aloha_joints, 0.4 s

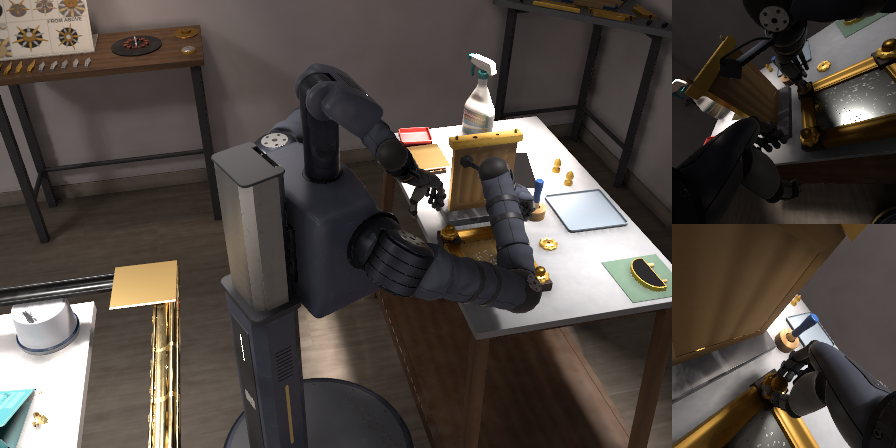R joints 56 14 -55 94 26 -91 50, 601 -20 807, 0 1 -100, 100 9 0, 21, tips 15 29 124, 21 65 125, 4 64 125, -12 64 122, -28 66 109. L joints 93 36 -94 138 53 -94 102, 407 80 854, 0 0 -100, -100 1 0, 58, tips 15 -10 124, 21 -84 126, 4 -83 125, -12 -84 122, -28 -86 109. Torso joints 556. Base. Camera -561 -975 1887, 44 67 -60, 83 -56 -2
[1.618, 0.624, -1.648, 2.411, 0.929, -1.646, 1.775, 0.61, 0.015, -0.010, 0.124, 0.021, -0.084, 0.126, 0.004, -0.083, 0.125, -0.012, -0.084, 0.122, -0.028, -0.086, 0.109, 0.985, 0.251, -0.956, 1.633, 0.454, -1.583, 0.874, 0.22, 0.015, 0.029, 0.124, 0.021, 0.065, 0.125, 0.004, 0.064, 0.125, -0.012, 0.064, 0.122, -0.028, 0.066, 0.109, 0.556, 0.000, 0.000, 0.000]

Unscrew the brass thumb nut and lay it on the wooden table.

[1.618, 0.624, -1.648, 2.411, 0.929, -1.646, 1.775, 0.60, 0.015, -0.010, 0.124, 0.021, -0.084, 0.126, 0.004, -0.083, 0.125, -0.012, -0.084, 0.122, -0.028, -0.086, 0.109, 0.986, 0.273, -0.949, 1.630, 0.515, -1.525, 0.768, 0.04, 0.016, 0.038, 0.122, 0.021, 0.059, 0.124, 0.004, 0.063, 0.124, -0.012, 0.060, 0.122, -0.027, 0.062, 0.109, 0.556, 0.000, 0.000, 0.000]
